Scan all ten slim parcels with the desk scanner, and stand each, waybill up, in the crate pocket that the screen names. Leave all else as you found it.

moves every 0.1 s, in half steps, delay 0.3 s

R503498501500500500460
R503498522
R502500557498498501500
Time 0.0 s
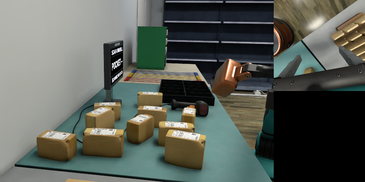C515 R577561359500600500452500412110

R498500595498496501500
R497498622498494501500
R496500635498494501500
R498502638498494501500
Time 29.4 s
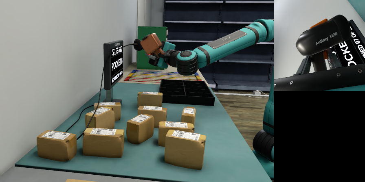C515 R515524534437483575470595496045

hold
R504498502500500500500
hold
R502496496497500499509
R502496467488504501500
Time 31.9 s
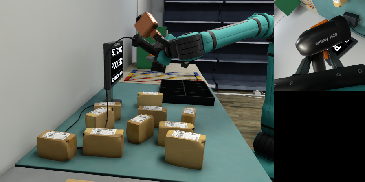C515 R515525499449517584465585462048

hold
R503496501498500501493
hold
hold
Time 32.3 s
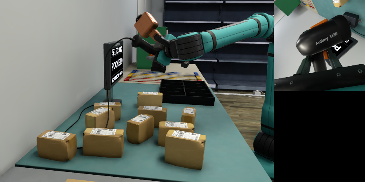C515 R515525499449517584465586462045

hold
hold
R535514510492504496509
R568532520483508492500
R600548527475512488509
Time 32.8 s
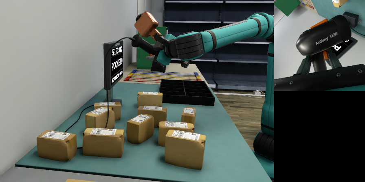C515 R515525499449518584465585461045

R612554531468514485500
R614556530467516483509
R608554529468516485500
R595548523474514486509
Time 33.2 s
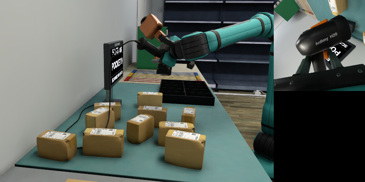C515 R523529502453525584467583456046

R577538518478512488500
R551524512486508493509
hold
R510502501497502499509
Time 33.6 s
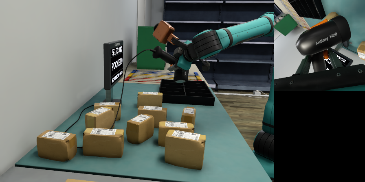C515 R540539507463544582469578445047

hold
R503496501500500500500
hold
hold
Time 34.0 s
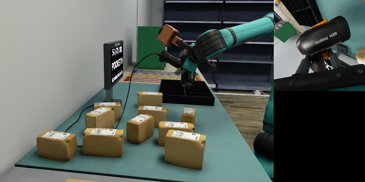C515 R546542508467550580470575441048

hold
R503496501500500500492
hold
hold
hold
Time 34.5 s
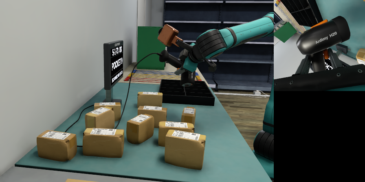C515 R546542508467550580470575441048

hold
R503496501500500500493
hold
hold
